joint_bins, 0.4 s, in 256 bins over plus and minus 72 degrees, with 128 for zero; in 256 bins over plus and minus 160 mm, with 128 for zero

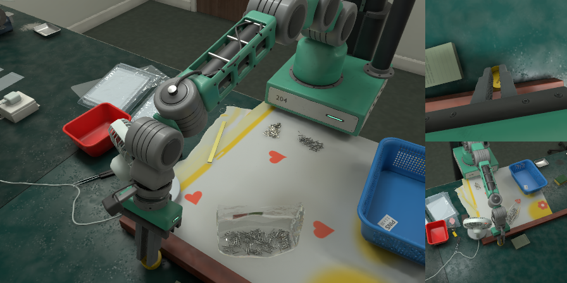R joints 6 58 9 43 -4 54 -4, 780 -56 39, 28 1 -96, 4 -100 0, 14. Torso joints 440. Camera 995 249 681, -60 -41 -69, -56 83 -1

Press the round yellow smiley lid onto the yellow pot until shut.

128 132 129 127 128 124 128 33 128
